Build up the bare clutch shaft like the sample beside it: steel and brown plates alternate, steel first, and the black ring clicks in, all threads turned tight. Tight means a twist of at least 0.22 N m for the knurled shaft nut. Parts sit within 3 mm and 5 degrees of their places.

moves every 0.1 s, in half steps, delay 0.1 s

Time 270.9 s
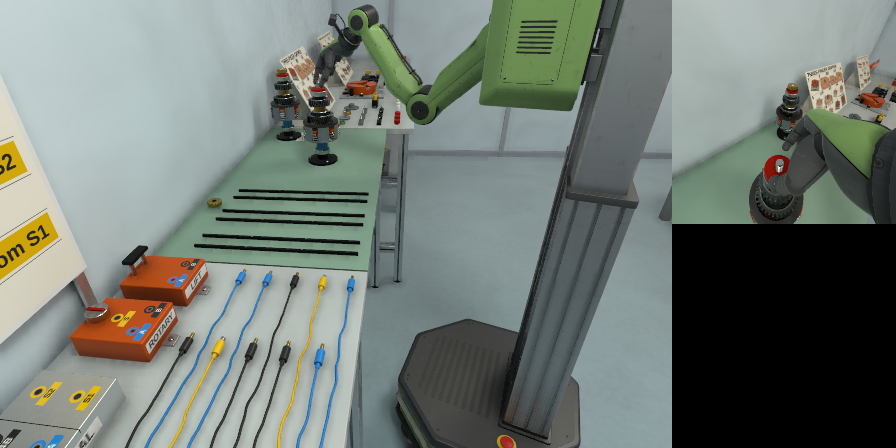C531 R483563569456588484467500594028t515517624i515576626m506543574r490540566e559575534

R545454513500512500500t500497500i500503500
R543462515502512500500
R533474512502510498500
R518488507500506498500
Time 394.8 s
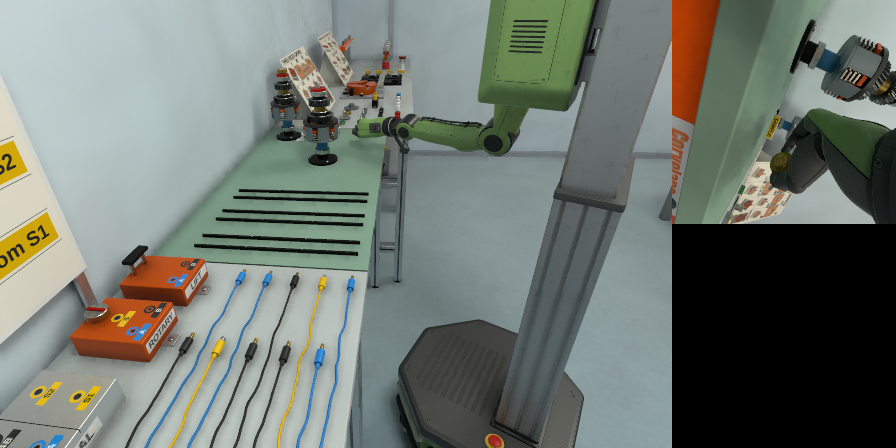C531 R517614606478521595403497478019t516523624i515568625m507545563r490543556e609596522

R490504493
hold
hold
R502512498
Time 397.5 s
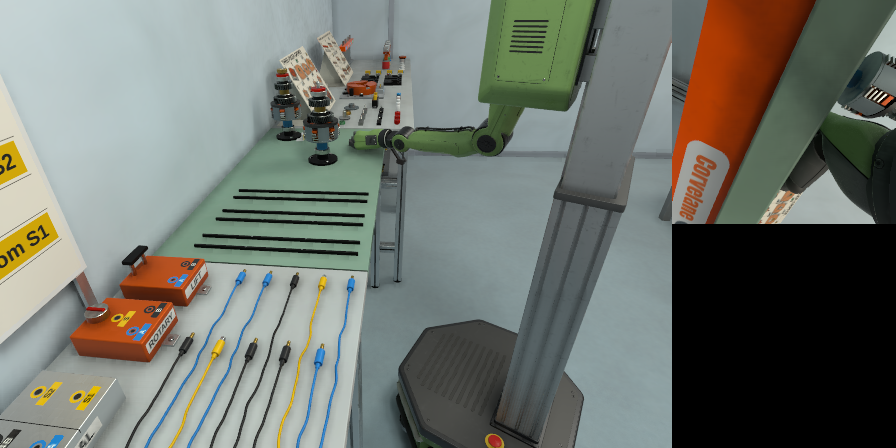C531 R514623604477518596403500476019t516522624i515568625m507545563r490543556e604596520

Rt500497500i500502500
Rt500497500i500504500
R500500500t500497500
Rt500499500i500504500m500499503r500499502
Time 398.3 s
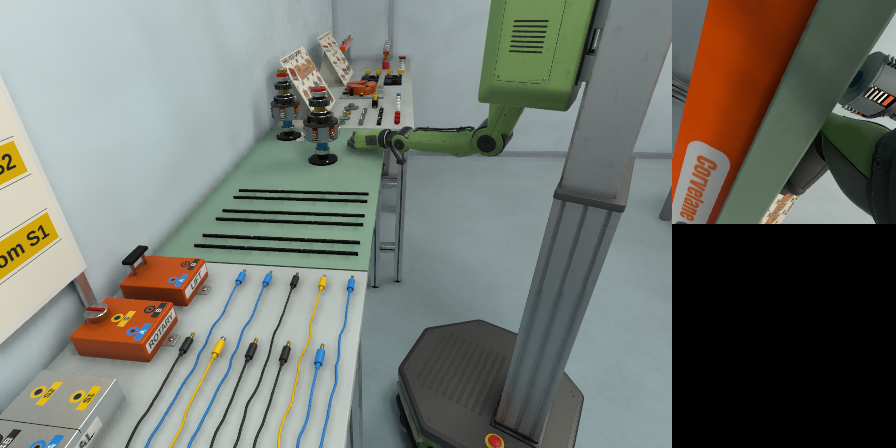C531 R514624605477518596403500476026t516518624i515575625m507543569r490541560e604596520

Rr500500504
Rt500497500
hold
Rm500500501
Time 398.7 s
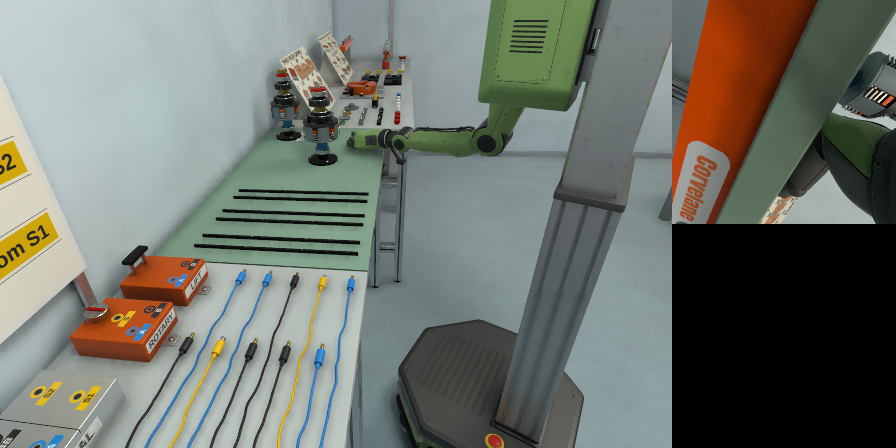C531 R514624605477518596403500476032t515514624i515579625m506543574r490540566e604596520

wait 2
R500482500
R500464500498500502500
R500448502490504503500
R498444504478508505500
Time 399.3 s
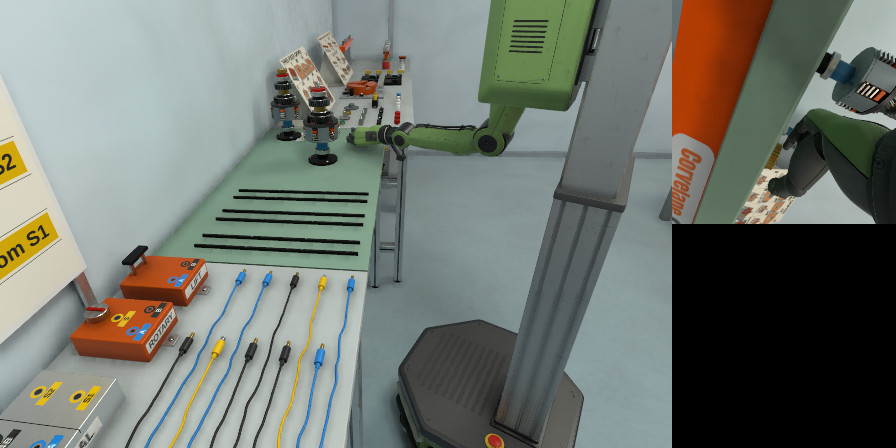C531 R514619605477519595403499477032t515514624i515579625m506543574r490540566e605596521

R498450506470510506500
R500462506468512506500
R500472506465514508500
R500478504465516508500
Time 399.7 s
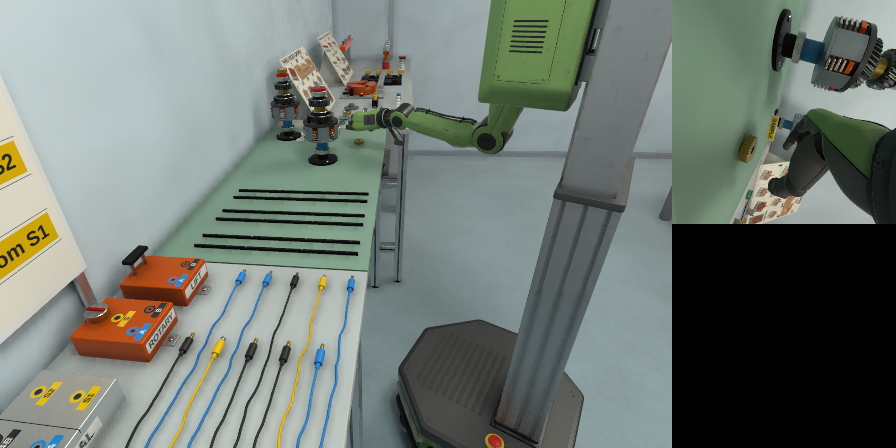C531 R514610605483538591402491485032t515514624i515579625m506543574r490540566e605595523

R502484504465516508500
R504488504465518508500
R504490502467518508500
R502492502467518508500
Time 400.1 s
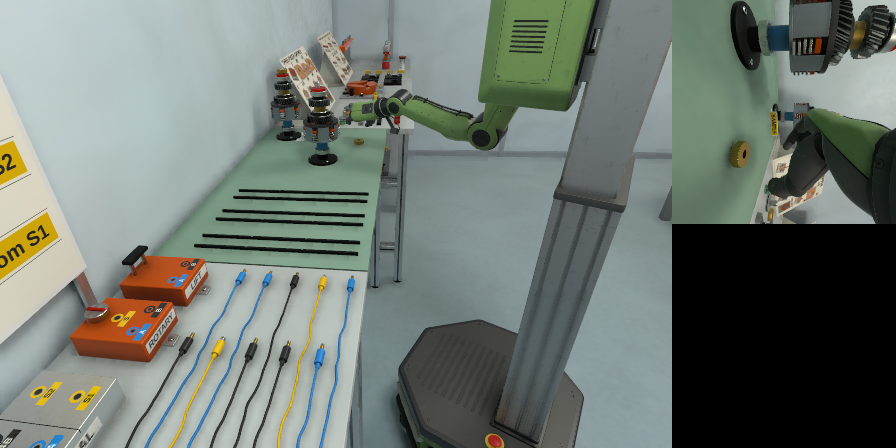C531 R514608606491559580401483501032t515514624i515579625m506543574r490540566e602594527

R502494502467520510500
R502496502469522510500
R504498500469522508500
R502500500469522508500
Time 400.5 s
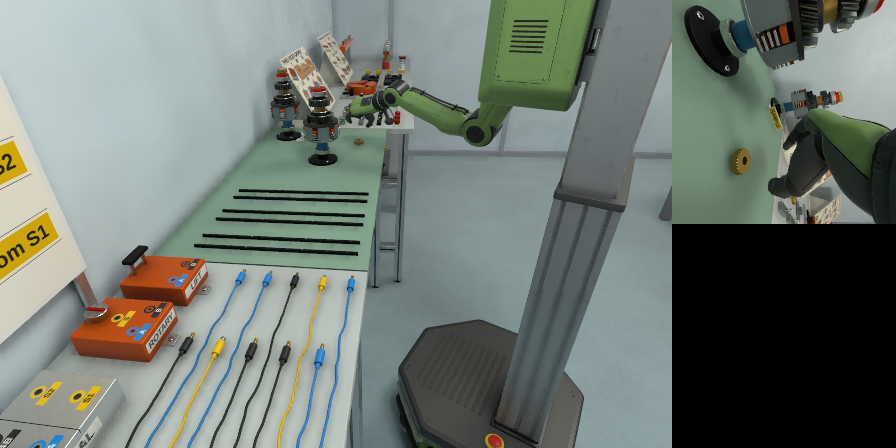C531 R515608605497575566404479519032t515514624i515579625m506543574r490540566e599592530

R500502502469522508500
R500504502471524508500
R500504502471524508500
R500504502471526508500
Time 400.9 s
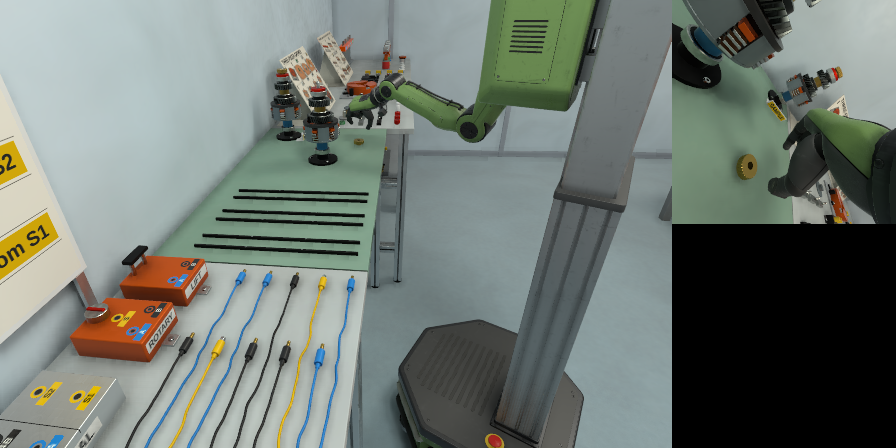C531 R515609605501587549410479539032t515514624i515579625m506543574r490540566e595590532

R500504502473526508500
R500508502473526508500
R498508502474526506500
R496510502474528506500
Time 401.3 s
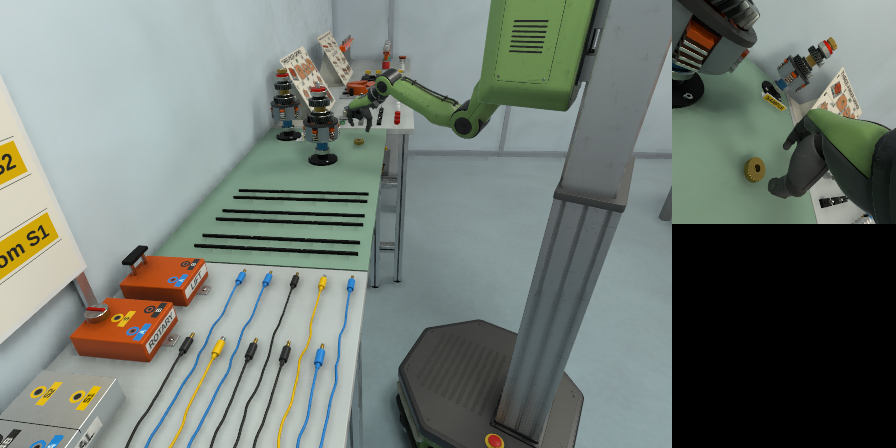C531 R515611605503595531421484558032t515514624i515579625m506543574r490540566e592587535

R496508504473528508500
R496510504476528506500
R496510504478528507500
R496510502478528507500
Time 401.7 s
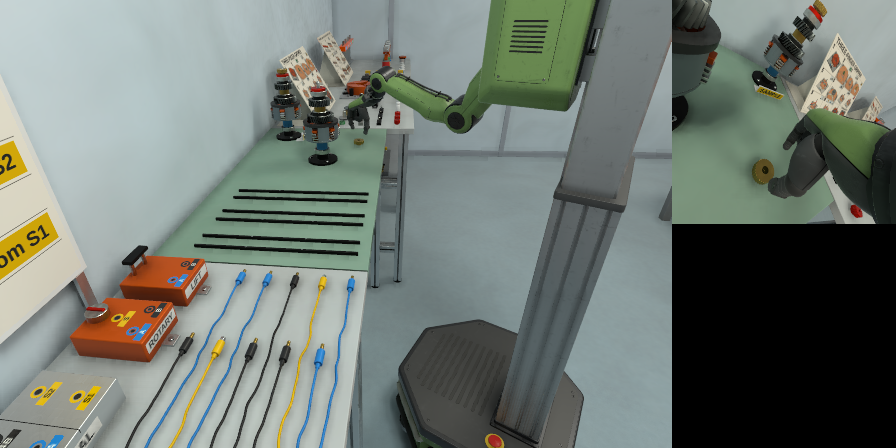C531 R515612605503599514433491574032t515514624i515579625m506543574r490540566e587584538

R498508500482524505500
R498504500488516503500
R500502500494508502500
hold
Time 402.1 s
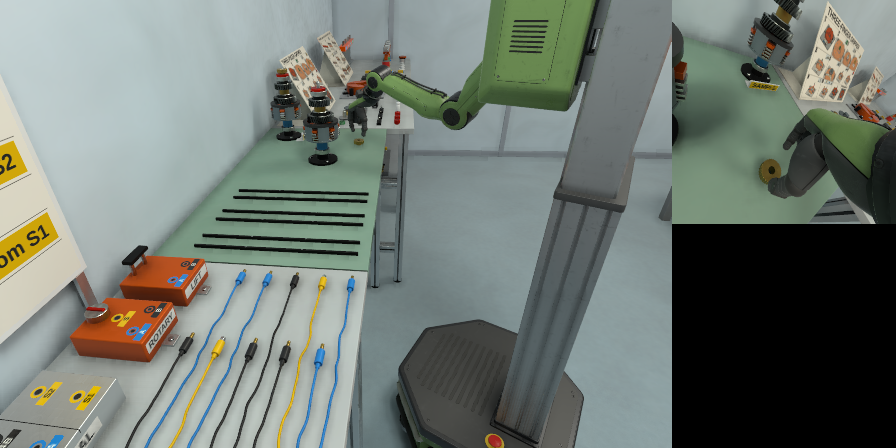C531 R514614604500600500447500585032t515514624i515579625m506543574r490540566e584582539

hold
R502514500
R502530498500498500500
R504538496
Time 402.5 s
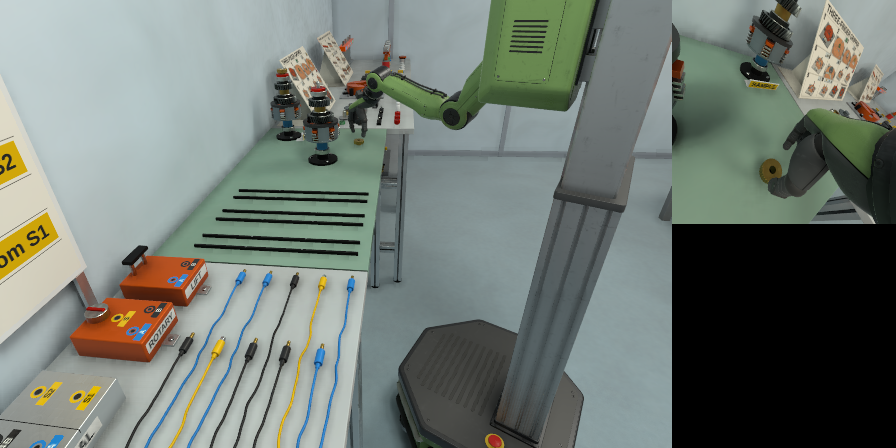C531 R514615604500600500447500585032t515514624i515579625m506543574r490540566e584582540

R502534496500498500500
R500526498
R500520498
hold
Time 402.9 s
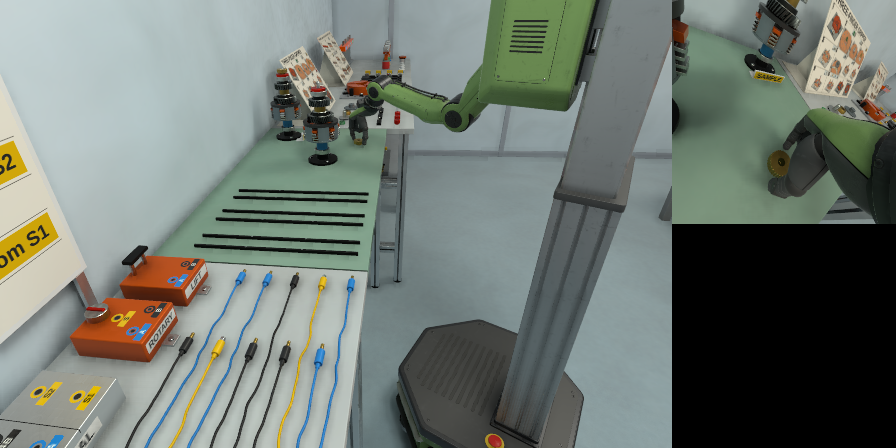C531 R514622604500600500446500584032t515514624i515579625m506543574r490540566e585583538

hold
R500500500
hold
Rt500504500i500496500
Rt500512500i500488500
Rt500512500i500488500
Rt500511500i501487500
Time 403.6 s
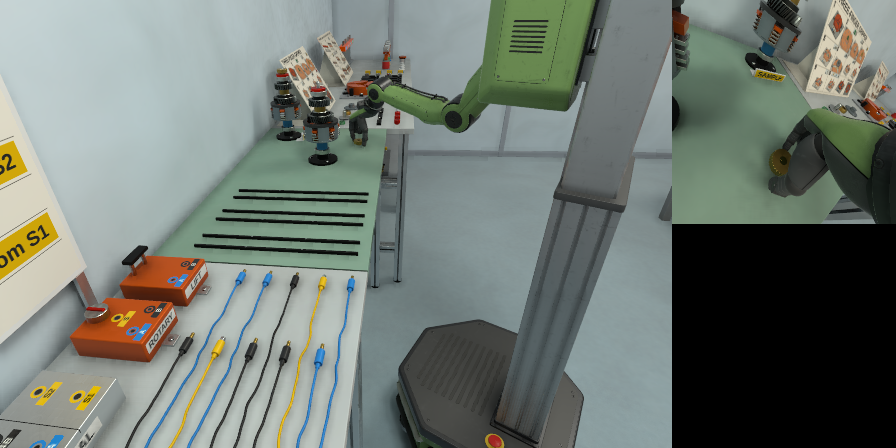C531 R514623604500600500446500584029t515516624i515577625m506543574r490540566e586584538

Rt500500499i501496500
Rt500505498i501492498m500501499r500500499
Rt501511497i502487496m500500497r500500497
Rt502515497i502486496
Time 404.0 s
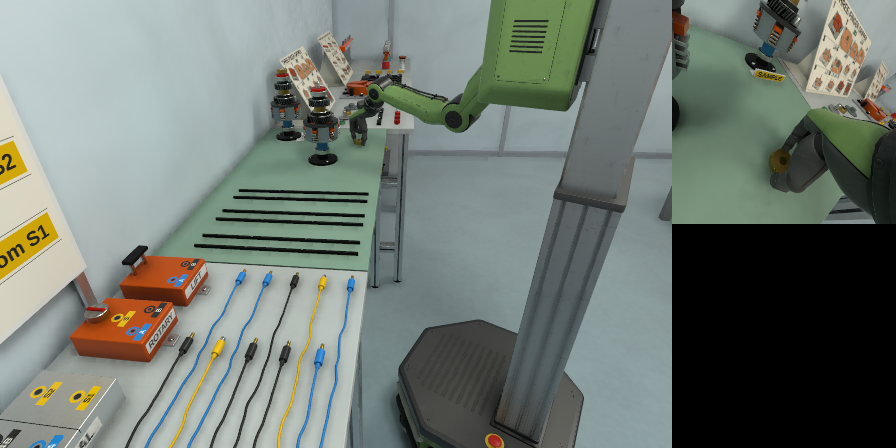C531 R514623604500600500446500584020t515521624i515570626m506543574r490540566e586584538

Rm500500497r500500497
Rt501516497m500500497r500500497
Ri501487497m500500497
Rm500500497r500500497
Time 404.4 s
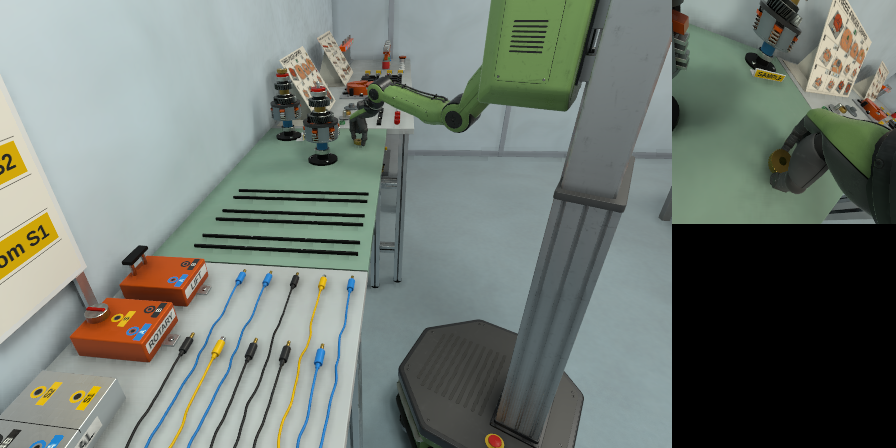C531 R514623604500600500446500584019t515522624i516568625m506543570r490540562e586584538

hold
R498496500i501486496m500500497r500501497
R496478498
R492454495502498500500t501515497m500500497
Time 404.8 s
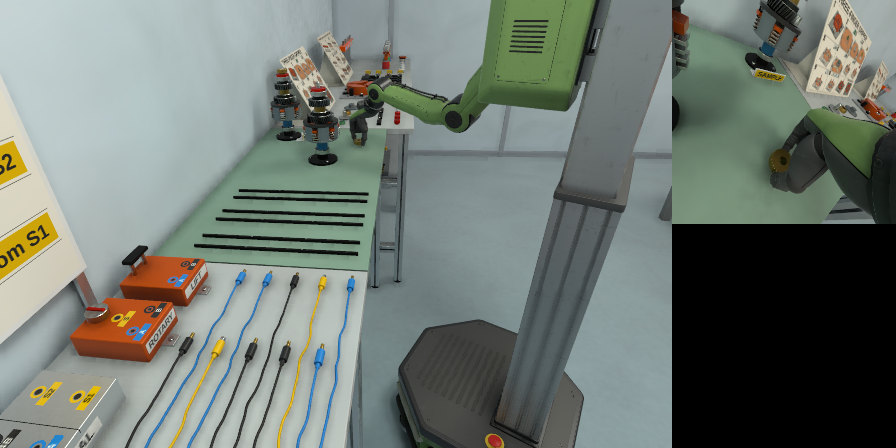C531 R514623604500600500446500584019t515522624i515569626m506543567r490540559e586584538

R479428489504492500500r500501499
R467410482504488500500
R462400475504486502500m500501499r500501499
R464398472504486502500
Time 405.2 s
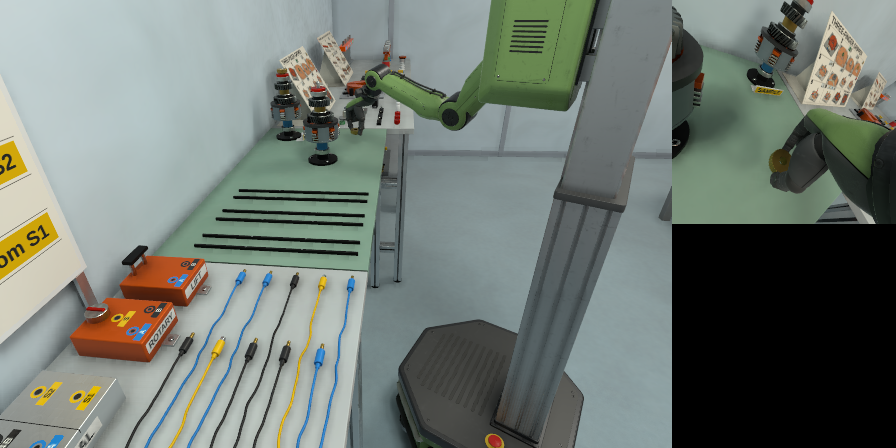C531 R511610602499600502442498582019t515522624i514569625m506543564r490542557e582582539

R466398468506484502500m500501499r500501499
R468398464506482500500
R471398460506482500500
R471400456504480500500
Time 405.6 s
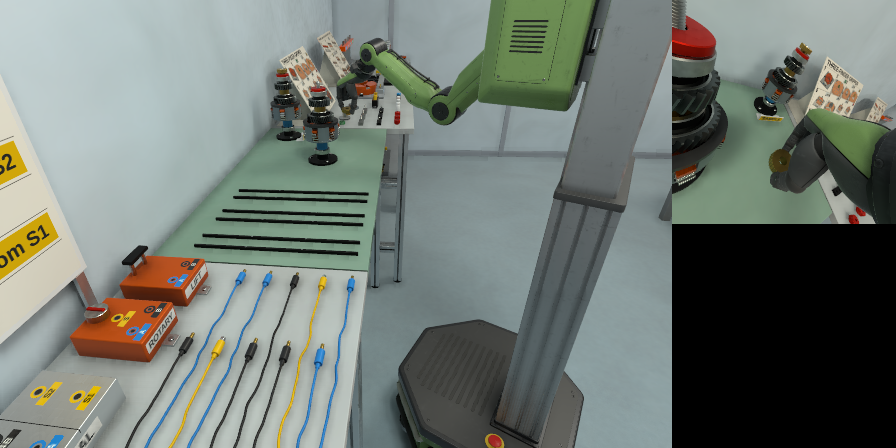C531 R504590596498600506433494574019t515522624i514569625m506545563r490543556e575577539

R471402450504480500500
R471404446504478500500
R470408442502478500500
R464416438500476498500
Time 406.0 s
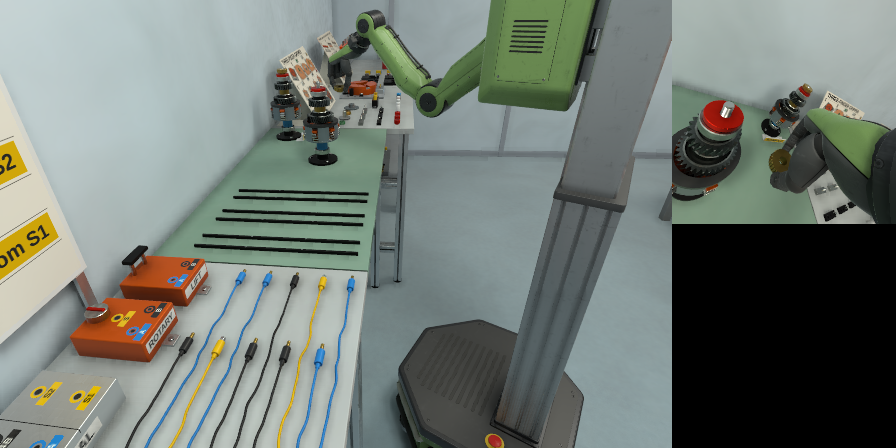C531 R499572588496600508425492565019t515522624i514569625m506545563r490543556e565571538

R448440433494476496500
R436468434490476493500
R441492444488482493500
R456506461490490493500
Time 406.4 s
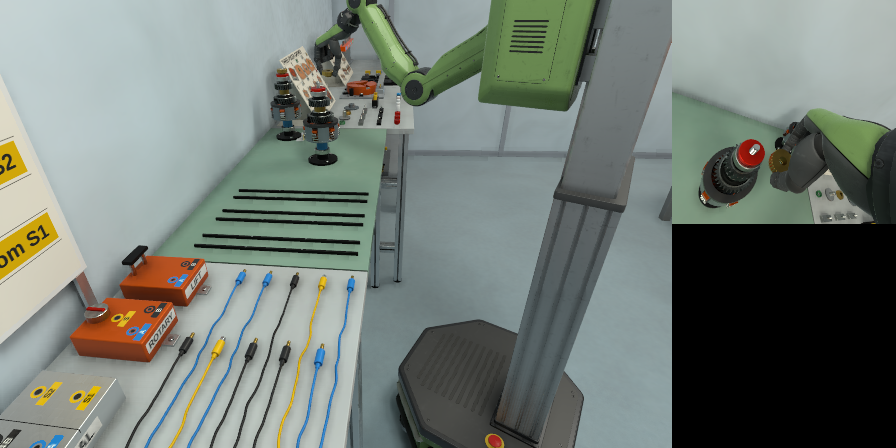C531 R488557573497600505413495550019t515522624i514569625m506545563r490543556e553562534

R477508480494496496500
R490502493498498500500
R498500498
hold
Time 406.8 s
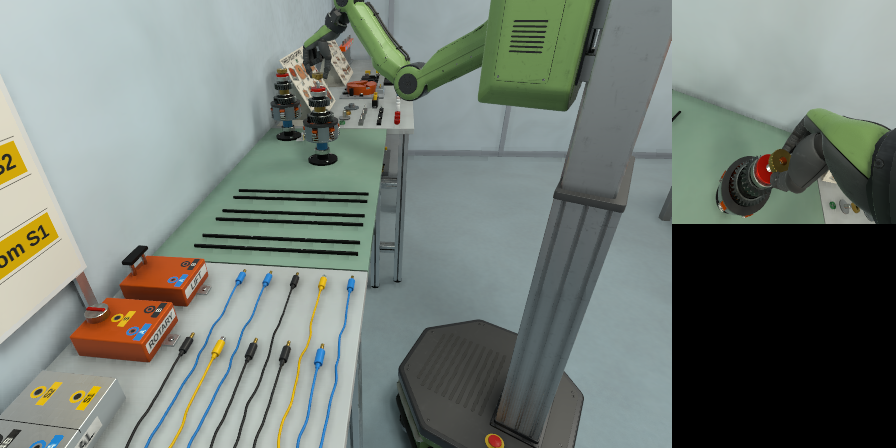C531 R482558568500600500411500545019t515522624i514569625m506545563r490543556e549559531

R500500498
hold
R500502498
R500506498
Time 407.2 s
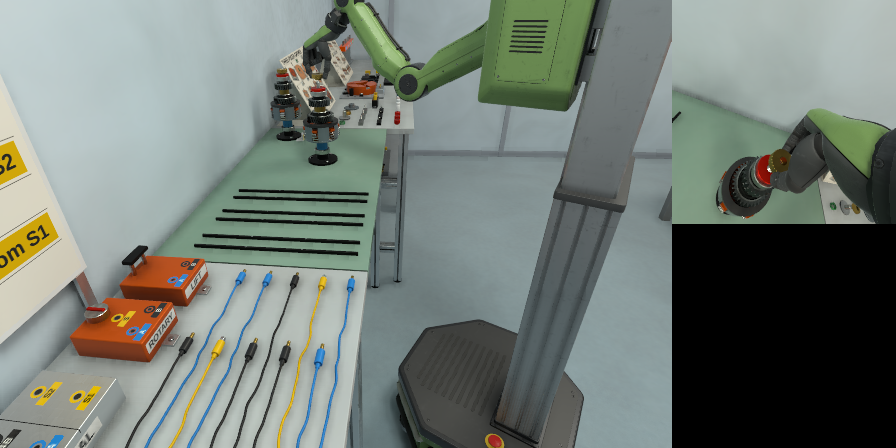C531 R482558568500600500411500545019t515522624i514569625m506545563r490543556e549559531

R498506498
hold
R500500498
hold
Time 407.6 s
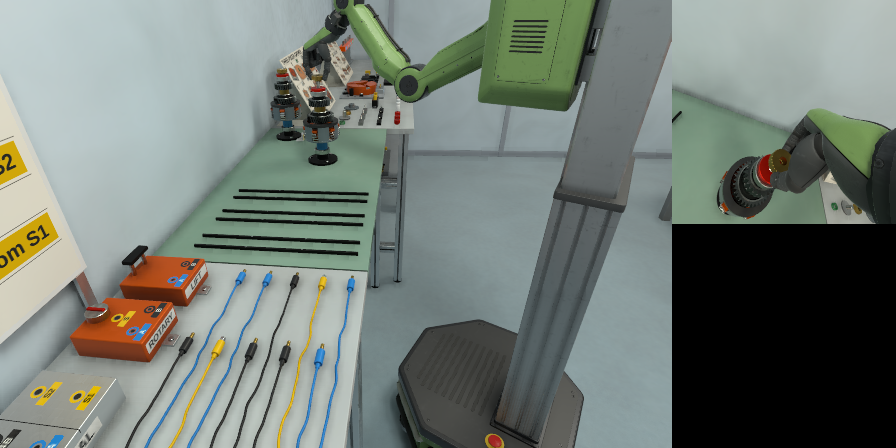C531 R482559568500600500411500545019t515522624i514569625m506545563r490543556e549560530

hold
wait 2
R500502500
R500504500
R500506500
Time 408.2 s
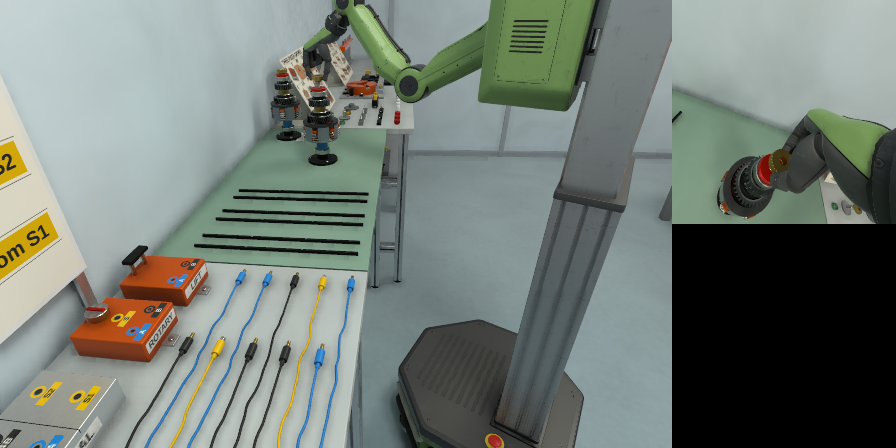C531 R482559568500600500411500545019t515522624i514569625m506545563r490543556e550560530

R500506500
R500506500
R500504500
R500502500
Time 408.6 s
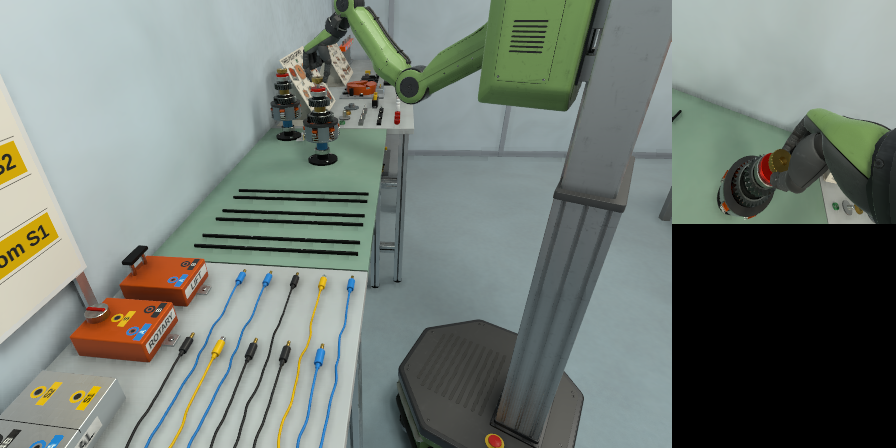C531 R482560568500600500411500545019t515522624i514569625m506545563r490543556e550561530

hold
hold
R500504500
R500506500
R500508498
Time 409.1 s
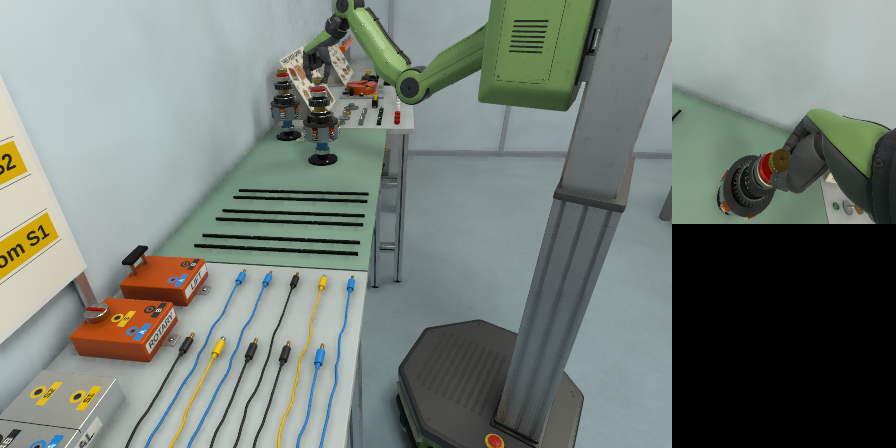C531 R482561568500600500411500545019t515522624i514569625m506545563r490543556e550561530

R500506498
R500504498
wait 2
Rt501504499i501496499m500500501r500500501
Rt500496500i500504500m500500502r500499502
Rt498495500i502504500m500500503r500499503
